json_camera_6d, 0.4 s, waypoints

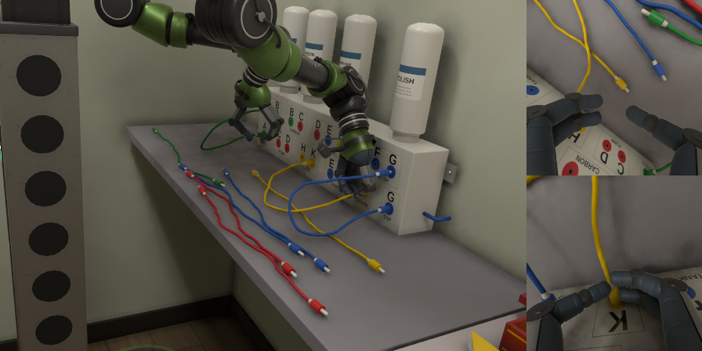R 196 47 1107, 2 93 37, -36 -34 87, 3, tips 0 -12 128, 12 4 130, -12 12 131. L -13 -84 1250, 11 94 33, -88 -7 46, 26, tips 0 22 130, 12 -21 130, -12 -21 130. Base. Camera 436, 9 -94 -34
{"right": {"position": [0.196, 0.047, 1.107], "rotation": [-0.931, 0.155, -0.330, -0.364, -0.340, 0.867], "gripper": 0.003, "thumb": [0.000, -0.012, 0.128], "index": [0.012, 0.004, 0.130], "middle": [-0.012, 0.012, 0.131]}, "left": {"position": [-0.013, -0.084, 1.250], "rotation": [-0.457, 0.344, -0.820, -0.883, -0.065, 0.465], "gripper": 0.026, "thumb": [0.000, 0.022, 0.130], "index": [0.012, -0.021, 0.130], "middle": [-0.012, -0.021, 0.130]}, "base": [0.000, 0.000, 0.000]}

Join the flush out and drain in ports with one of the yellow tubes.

{"right": {"position": [0.192, 0.046, 1.106], "rotation": [-0.944, 0.151, -0.293, -0.328, -0.352, 0.877], "gripper": 0.000, "thumb": [0.000, -0.001, 0.121], "index": [0.012, -0.006, 0.125], "middle": [-0.012, 0.002, 0.125]}, "left": {"position": [-0.011, -0.083, 1.251], "rotation": [-0.457, 0.343, -0.821, -0.883, -0.067, 0.464], "gripper": 0.027, "thumb": [0.000, 0.023, 0.130], "index": [0.012, -0.022, 0.130], "middle": [-0.012, -0.022, 0.131]}, "base": [0.001, 0.000, 0.000]}
